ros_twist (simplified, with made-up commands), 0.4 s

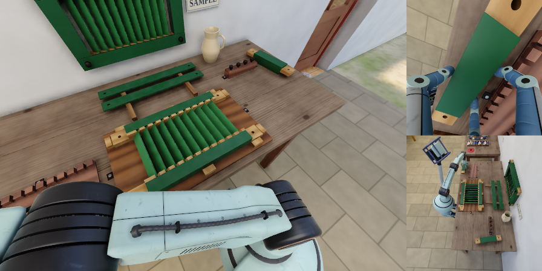R 267 609 29, 0 0 -100, 97 -23 0, 80, tips 0 -50 147, 40 24 147, -41 24 147. Base. Head -37 56. Camera 34 168 517, 45 -33 -83, -60 -80 0

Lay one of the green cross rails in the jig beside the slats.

twist: {linear: {x: 0.000, y: 0.000, z: 0.000}, angular: {x: 0.00, y: 0.00, z: 0.00}}
gripper: {position: 0.044}
thumb: {thumb_x: 0.000, thumb_y: 0.076, thumb_z: -0.015}
index: {index_x: -0.072, index_y: -0.045, index_z: -0.023}
middle: {middle_x: 0.073, middle_y: -0.044, middle_z: -0.023}
cmd_vel: {linear: {x: 0.000, y: 0.000}, angular: {z: 0.000}}
head: {pan: 0.00, tilt: 0.00}
